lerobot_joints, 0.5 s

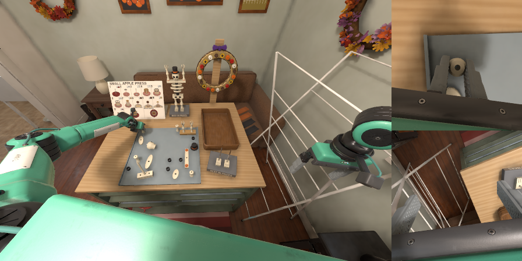R joints -23 123 18 136 107 -63 54, 389 -323 345, 0 0 -100, 0 100 0, 110. L joints 58 57 -82 68 -109 39 18, 706 524 53, 47 0 -88, 0 -100 0, 21. Torso joints 731. Base. Head 11 47. Camera 134 16 747, 67 13 -73, 19 -98 0
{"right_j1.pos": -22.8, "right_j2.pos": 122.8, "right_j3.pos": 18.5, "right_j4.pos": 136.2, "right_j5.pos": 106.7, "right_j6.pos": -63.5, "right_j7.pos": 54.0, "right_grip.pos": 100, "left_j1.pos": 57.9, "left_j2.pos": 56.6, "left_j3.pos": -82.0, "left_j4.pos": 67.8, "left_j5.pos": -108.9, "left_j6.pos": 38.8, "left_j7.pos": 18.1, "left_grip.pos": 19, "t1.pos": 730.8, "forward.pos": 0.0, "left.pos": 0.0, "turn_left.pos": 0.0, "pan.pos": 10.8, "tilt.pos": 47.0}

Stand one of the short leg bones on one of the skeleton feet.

{"right_j1.pos": -22.7, "right_j2.pos": 122.8, "right_j3.pos": 18.5, "right_j4.pos": 136.1, "right_j5.pos": 106.9, "right_j6.pos": -63.6, "right_j7.pos": 53.9, "right_grip.pos": 100, "left_j1.pos": 60.9, "left_j2.pos": 59.5, "left_j3.pos": -83.8, "left_j4.pos": 86.3, "left_j5.pos": -120.6, "left_j6.pos": 45.9, "left_j7.pos": 35.0, "left_grip.pos": 10, "t1.pos": 729.6, "forward.pos": 0.0, "left.pos": 0.0, "turn_left.pos": 0.0, "pan.pos": 10.7, "tilt.pos": 47.0}
